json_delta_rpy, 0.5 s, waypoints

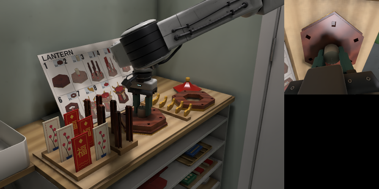R 742 51 64, 0 0 -100, -97 -26 0, 36. Base. Camera 91 784 527, 62 -69 -38, -75 -66 -1

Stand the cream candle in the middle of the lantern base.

{"arm": {"position": {"x": 0.0, "y": 0.1, "z": -0.1}, "rotation": {"roll": 0.0, "pitch": 0.0, "yaw": 0.4}, "grip": 0.55}, "base": {"forward": 0.4, "left": -0.2, "turn_left": 0.0}}
